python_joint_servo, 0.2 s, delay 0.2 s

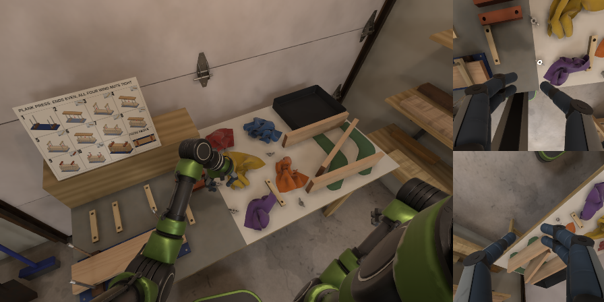R joints 59 -4 131 -23 -97 -129, 256 -551 291, 20 0 -98, 42 91 9, 40, tips 0 -29 146, 12 28 146, -12 28 147. L joints -27 17 95 35 -91 125, 506 -70 245, 0 0 -100, 1 -100 0, 37, tips 0 28 146, 12 -26 147, -12 -27 147. Torso joints 779. Base. Camera 106 -17 977, 60 -11 -79, -18 -98 0
right.servo_j([1.034, -0.073, 2.279, -0.404, -1.694, -2.256])
right.gripper.move(0.040)
right.move_thumb(0.000, -0.029, 0.146)
right.move_index(0.012, 0.028, 0.146)
right.move_middle(-0.012, 0.028, 0.147)
left.servo_j([-0.475, 0.299, 1.664, 0.606, -1.591, 2.186])
left.gripper.move(0.037)
left.move_thumb(0.000, 0.028, 0.146)
left.move_index(0.012, -0.026, 0.147)
left.move_middle(-0.012, -0.027, 0.147)
torso.move(0.779)
base.move(0.000, 0.000, 0.000)

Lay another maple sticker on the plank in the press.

right.servo_j([1.035, -0.072, 2.278, -0.404, -1.693, -2.257])
right.move_index(0.012, 0.027, 0.146)
left.servo_j([-0.296, 0.239, 1.520, 0.636, -1.450, 2.020])
left.gripper.move(0.036)
left.move_middle(-0.012, -0.026, 0.147)
